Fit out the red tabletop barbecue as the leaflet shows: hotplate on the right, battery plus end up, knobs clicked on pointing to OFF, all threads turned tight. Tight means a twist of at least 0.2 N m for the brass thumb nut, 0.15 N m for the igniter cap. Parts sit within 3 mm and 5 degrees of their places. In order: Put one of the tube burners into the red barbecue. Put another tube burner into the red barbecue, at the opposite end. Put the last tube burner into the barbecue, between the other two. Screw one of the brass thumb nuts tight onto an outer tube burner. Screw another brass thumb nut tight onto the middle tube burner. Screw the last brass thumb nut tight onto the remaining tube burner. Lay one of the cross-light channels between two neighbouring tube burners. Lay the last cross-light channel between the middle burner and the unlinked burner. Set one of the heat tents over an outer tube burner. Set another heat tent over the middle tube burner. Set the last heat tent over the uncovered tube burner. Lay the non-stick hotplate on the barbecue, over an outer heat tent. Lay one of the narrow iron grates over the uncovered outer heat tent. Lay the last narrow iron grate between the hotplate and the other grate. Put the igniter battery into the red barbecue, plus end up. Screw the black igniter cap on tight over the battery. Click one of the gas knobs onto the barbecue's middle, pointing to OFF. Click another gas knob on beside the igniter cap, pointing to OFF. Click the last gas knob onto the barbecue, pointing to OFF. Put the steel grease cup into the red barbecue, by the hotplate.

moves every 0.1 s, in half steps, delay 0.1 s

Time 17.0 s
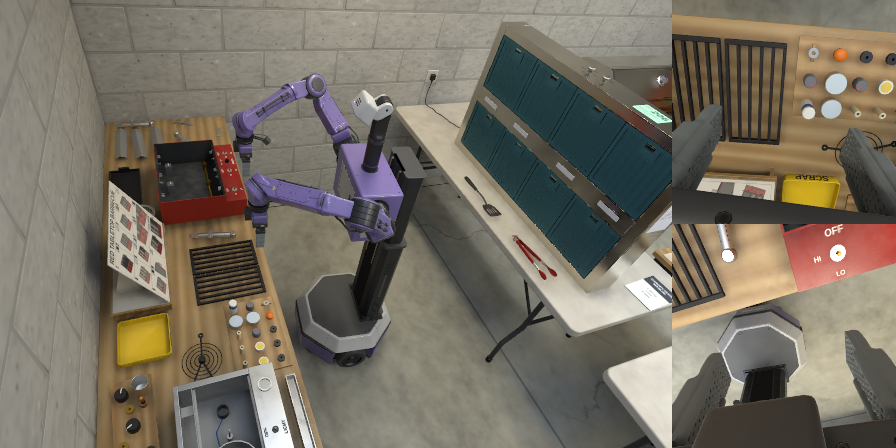C544 R448783607500600500479500598094e511711661 L474775505500600500522500402094e553712478

hold
L498504492
L492514482500498500500
L485530458500494500500
L476548433500492500500
L468562411500490500500
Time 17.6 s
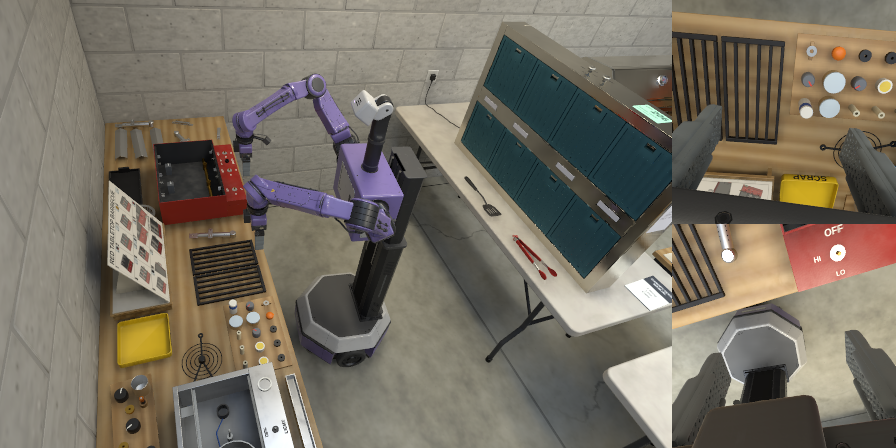C544 R448783607500600500479500598094e511711661 L473777502500600500523500403094e552714477

L464570401500490500500e479544467
L462574399500488500500e475548469
L462574399500488502500e473550471
L462574399500488502500e471550477
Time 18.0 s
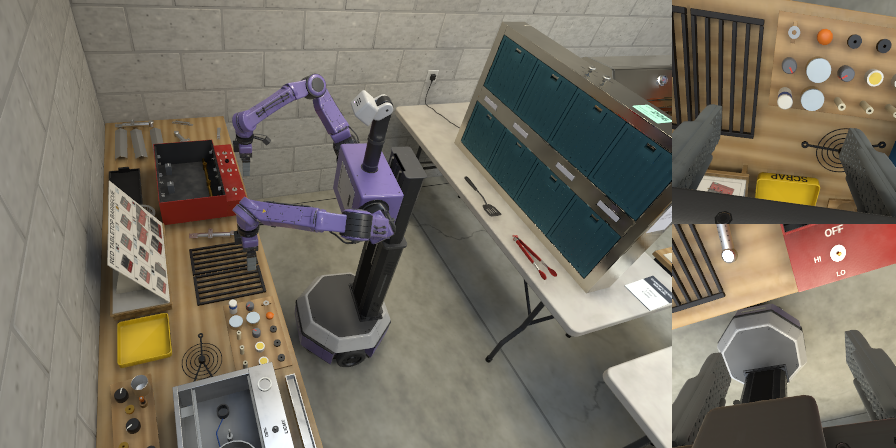C544 R448783607500600500479500598094e511711661 L467788486501600500529500404094e548720472

L464576399498488502500e468552481
L470580415498490500500
L479580439
L487568468500496502500
